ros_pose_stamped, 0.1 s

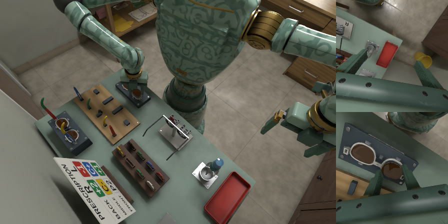R 351 -127 51, 0 0 -100, -48 88 0, 44. L 398 434 310, 0 0 -100, 0 100 0, 110. Base. Camera 736 235 759, -45 -22 -86, -53 85 6
right_pose: {position: {x: 0.3509, y: -0.1273, z: 0.0506}, orientation: {x: -0.249, y: 0.969, z: 0.002, w: 0.000}}
right_gripper: {position: 0.0444}
left_pose: {position: {x: 0.3977, y: 0.4341, z: 0.3098}, orientation: {x: 0.000, y: -1.000, z: 0.000, w: 0.000}}
left_gripper: {position: 0.1100}
base: {forward: 0.0000, left: 0.0000, turn_left: 0.000}

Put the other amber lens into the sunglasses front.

right_pose: {position: {x: 0.3513, y: -0.1272, z: 0.0442}, orientation: {x: -0.249, y: 0.969, z: 0.002, w: 0.000}}
right_gripper: {position: 0.0399}
left_pose: {position: {x: 0.3978, y: 0.4341, z: 0.3097}, orientation: {x: 0.000, y: -1.000, z: 0.000, w: 0.000}}
base: {forward: 0.0000, left: 0.0001, turn_left: 0.000}
